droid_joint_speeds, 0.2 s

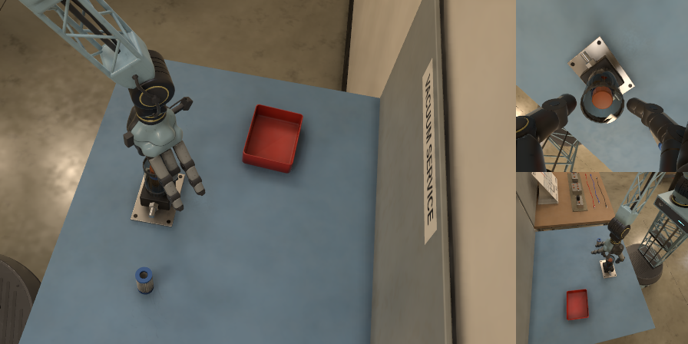R joints -6 40 3 112 -4 28 69, 663 99 976, 0 1 -100, 54 -84 0, 68, tips 0 -47 176, 30 121 160, 0 44 178, -30 124 157. Torso joints 643. Camera 675 -633 2078, 16 52 -84, 98 -15 10

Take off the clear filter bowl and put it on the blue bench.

[-0.48, 0.01, -0.57, -0.01, 0.71, 0.02, 1.52, 0.55, 0.000, 0.000, 0.000, 0.000, 0.008, -0.007, 0.000, 0.000, 0.000, 0.000, 0.000, 0.000, 0.000]
